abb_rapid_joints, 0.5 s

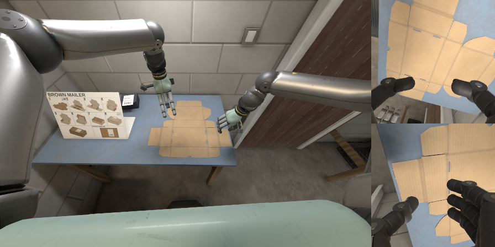R joints 98 55 -108 110 -65 3 59, 512 -243 158, 8 20 -98, 6 98 20, 40, tips 0 -30 145, 23 28 147, 0 28 147, -23 28 147. L joints 111 12 -115 73 -72 31 -20, 613 62 268, -4 -10 -99, 99 15 -6, 45, tips 0 32 129, 23 -103 129, 0 -30 130, -23 -103 129. Torso joints 788. Base. Head -3 52. Camera 131 -5 707, 61 -3 -79, -5 -100 0
T_ROB_R: MoveAbsJ [98.3,55.2,-108.5,110.1,-65.4,3.0,58.6], vmax, fine, tool0;
T_ROB_R: g_MoveTo 39.6;
T_ROB_R: Set_thumb [0.0,-29.8,144.8];
T_ROB_R: Set_index [23.0,27.5,146.5];
T_ROB_R: Set_middle [0.0,27.5,146.5];
T_ROB_R: Set_ring [-23.0,27.5,146.5];
T_ROB_L: MoveAbsJ [111.3,11.9,-115.3,72.6,-72.0,30.9,-19.7], vmax, fine, tool0;
T_ROB_L: g_MoveTo 45.1;
T_ROB_L: Set_thumb [0.0,32.3,128.9];
T_ROB_L: Set_index [23.0,-103.0,128.9];
T_ROB_L: Set_middle [0.0,-30.4,130.3];
T_ROB_L: Set_ring [-23.0,-103.0,128.9];
Set_torso [788.0];
Set_base [0.0,0.0,0.0];
Set_head [-3.1,51.9];

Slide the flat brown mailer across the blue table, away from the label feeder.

T_ROB_R: MoveAbsJ [96.2,52.3,-108.5,101.9,-63.6,5.0,53.7], vmax, fine, tool0;
T_ROB_R: g_MoveTo 39.4;
T_ROB_R: Set_thumb [0.0,-29.4,144.8];
T_ROB_R: Set_index [23.0,27.5,146.4];
T_ROB_R: Set_middle [0.0,27.5,146.4];
T_ROB_R: Set_ring [-23.0,27.5,146.4];
T_ROB_L: MoveAbsJ [104.2,16.0,-112.4,72.0,-70.7,23.7,-1.5], vmax, fine, tool0;
T_ROB_L: g_MoveTo 45.0;
T_ROB_L: Set_thumb [0.0,32.0,129.4];
T_ROB_L: Set_index [23.0,-103.2,128.8];
T_ROB_L: Set_middle [0.0,-30.9,130.1];
T_ROB_L: Set_ring [-23.0,-103.2,128.8];
Set_head [-3.2,51.8];
